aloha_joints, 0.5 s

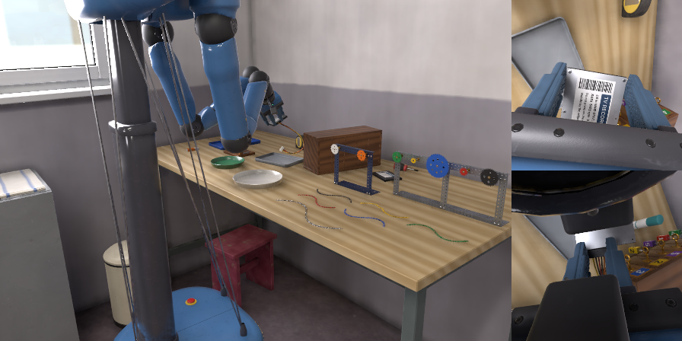R joints -38 13 115 -8 -88 -41, 514 90 999, 57 28 -77, 82 -30 50, 23. L joints -9 10 120 -9 -99 -101, 561 174 994, 54 7 -84, 82 -30 50, 69. Torso joints 691. Base. Camera -526 -1301 1301, 53 80 -29, 83 -56 -3
[-0.157, 0.177, 2.100, -0.155, -1.723, -1.764, 0.74, -0.669, 0.218, 2.000, -0.132, -1.537, -0.723, 0.24, 0.691, 0.000, 0.000, 0.000]

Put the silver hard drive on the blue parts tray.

[-0.157, 0.178, 2.098, -0.159, -1.722, -1.766, 0.59, -0.672, 0.224, 1.992, -0.139, -1.537, -0.720, 0.13, 0.691, 0.000, 0.000, 0.000]
